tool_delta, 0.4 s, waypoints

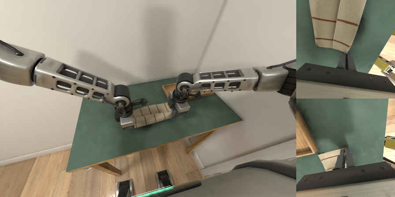R 140 448 295, 0 100 0, 26 0 -96, 6. L -91 448 226, 0 100 0, 27 0 -96, 4. Base. Head -12 48. Camera 474, 0 74 67, 100 0 0

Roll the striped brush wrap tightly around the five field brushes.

R500502505500500500499 L500501506500500500502 B500500500
